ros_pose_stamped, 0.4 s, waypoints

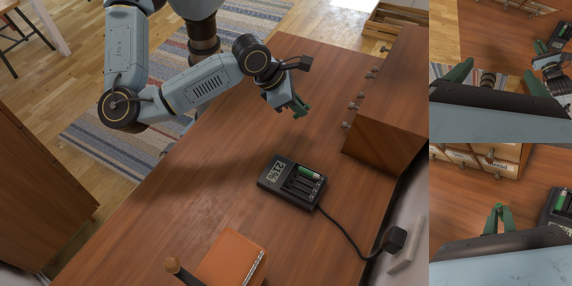R 464 -208 96, 50 31 -81, 51 -86 -1, 13. L 421 -32 340, 0 0 -100, 0 -100 0, 110. Camera 620 -714 640, -41 45 -79, 82 56 -11
right_pose: {position: {x: 0.4641, y: -0.2083, z: 0.0957}, orientation: {x: -0.916, y: -0.252, z: -0.299, w: 0.088}}
right_gripper: {position: 0.0130}
left_pose: {position: {x: 0.4206, y: -0.0318, z: 0.3399}, orientation: {x: 1.000, y: 0.001, z: 0.000, w: 0.000}}
left_gripper: {position: 0.1100}

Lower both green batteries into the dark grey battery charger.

right_pose: {position: {x: 0.5188, y: -0.3187, z: 0.0998}, orientation: {x: -0.986, y: -0.111, z: -0.125, w: 0.014}}
right_gripper: {position: 0.0097}
